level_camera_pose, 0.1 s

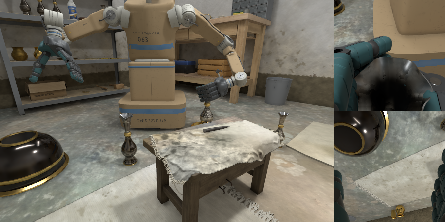R -510 94 793, 5 94 -34, 99 -1 13, 156, tips 0 -96 181, 43 93 184, 14 93 184, -14 93 184, -43 93 184. L 235 257 1144, -92 38 13, 14 -2 99, 0, tips 0 8 176, 43 -7 182, 14 -7 182, -14 -7 182, -43 -7 182. Camera 525, 0 32 95, 100 1 0
R373524448505594466599499513156t500500500i500500500m500500500r500500500l500500500 L559564536408538513514498599000t500500500i500500500m500500500r500500500l500500500

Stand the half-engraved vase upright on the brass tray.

L559564536409539513514498599000t500489495i500504498m500506498r500505498l500504499
